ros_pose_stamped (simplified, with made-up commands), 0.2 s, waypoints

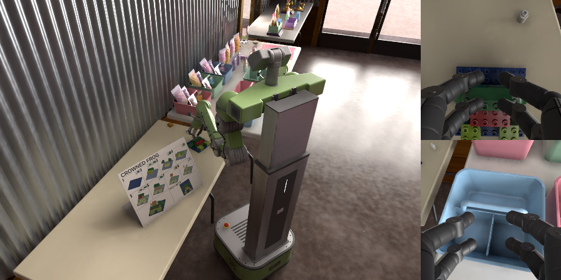R 541 -353 225, 45 47 -76, 72 -69 0, 36, tips 18 -26 147, 18 26 147, -18 26 147, -18 -26 147. L 516 149 76, 31 10 -95, 29 -96 0, 15, tips 18 16 146, 18 -15 147, -18 -16 147, -18 16 147. Base. Camera -924 959 1279, 67 -43 -60, -54 -84 1
right_pose: {position: {x: 0.5411, y: -0.3531, z: 0.2252}, orientation: {x: -0.864, y: -0.369, z: -0.316, w: 0.136}}
right_gripper: {position: 0.0364}
right_thumb: {thumb_x: 0.0184, thumb_y: -0.0265, thumb_z: 0.1468}
right_index: {index_x: 0.0184, index_y: 0.0259, index_z: 0.1468}
right_middle: {middle_x: -0.0184, middle_y: 0.0257, middle_z: 0.1468}
right_ring: {ring_x: -0.0184, ring_y: -0.0263, ring_z: 0.1467}
left_pose: {position: {x: 0.5163, y: 0.1487, z: 0.0761}, orientation: {x: -0.976, y: -0.147, z: -0.161, w: 0.025}}
left_gripper: {position: 0.0153}
left_thumb: {thumb_x: 0.0184, thumb_y: 0.0158, thumb_z: 0.1465}
left_index: {index_x: 0.0184, index_y: -0.0155, index_z: 0.1468}
left_middle: {middle_x: -0.0184, middle_y: -0.0160, middle_z: 0.1468}
left_ring: {ring_x: -0.0184, ring_y: 0.0161, ring_z: 0.1465}
base: {forward: 0.0000, left: 0.0000, turn_left: 0.000}

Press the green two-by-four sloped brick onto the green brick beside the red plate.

right_pose: {position: {x: 0.5405, y: -0.3525, z: 0.2252}, orientation: {x: -0.864, y: -0.369, z: -0.316, w: 0.136}}
right_gripper: {position: 0.0367}
right_thumb: {thumb_x: 0.0184, thumb_y: -0.0264, thumb_z: 0.1472}
right_index: {index_x: 0.0184, index_y: 0.0262, index_z: 0.1468}
right_middle: {middle_x: -0.0184, middle_y: 0.0260, middle_z: 0.1469}
right_ring: {ring_x: -0.0184, ring_y: -0.0267, ring_z: 0.1467}
left_pose: {position: {x: 0.5155, y: 0.1486, z: 0.0755}, orientation: {x: -0.976, y: -0.147, z: -0.161, w: 0.025}}
left_gripper: {position: 0.0156}
left_thumb: {thumb_x: 0.0184, thumb_y: 0.0160, thumb_z: 0.1465}
left_index: {index_x: 0.0184, index_y: -0.0157, index_z: 0.1469}
left_middle: {middle_x: -0.0184, middle_y: -0.0153, middle_z: 0.1464}
left_ring: {ring_x: -0.0184, ring_y: 0.0165, ring_z: 0.1466}
base: {forward: 0.0000, left: -0.0001, turn_left: 0.000}
